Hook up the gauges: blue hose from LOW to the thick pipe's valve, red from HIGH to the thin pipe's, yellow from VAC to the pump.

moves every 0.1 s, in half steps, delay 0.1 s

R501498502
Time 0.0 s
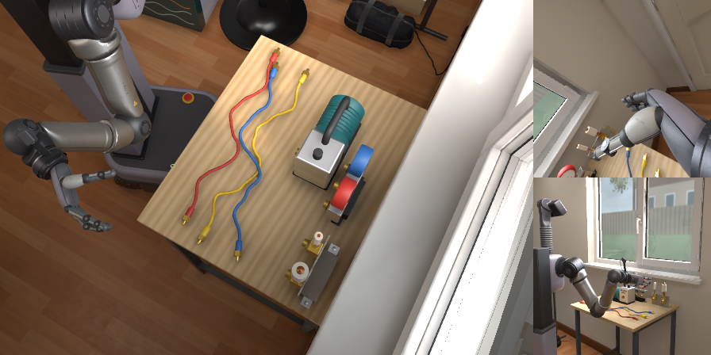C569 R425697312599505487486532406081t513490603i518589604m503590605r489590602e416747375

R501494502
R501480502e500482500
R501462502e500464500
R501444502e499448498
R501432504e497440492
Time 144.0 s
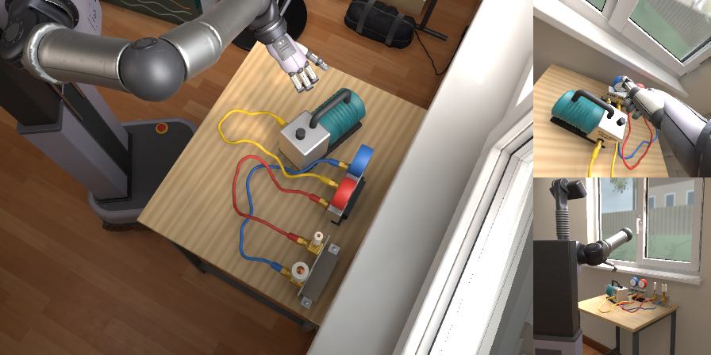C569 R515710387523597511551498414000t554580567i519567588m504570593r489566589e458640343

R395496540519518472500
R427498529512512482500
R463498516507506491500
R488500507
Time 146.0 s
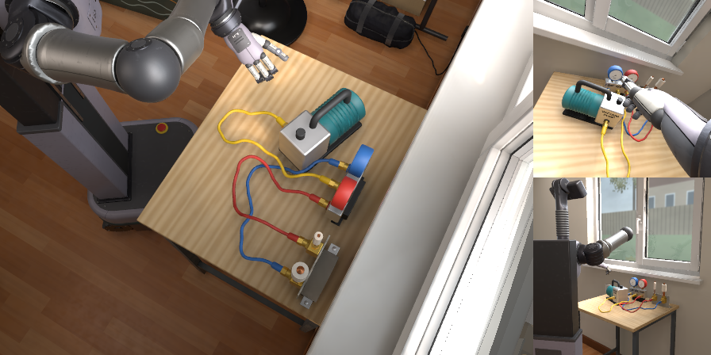C569 R499710394538591518542500409000t554580567i519567588m504570593r489566589e457639342

done
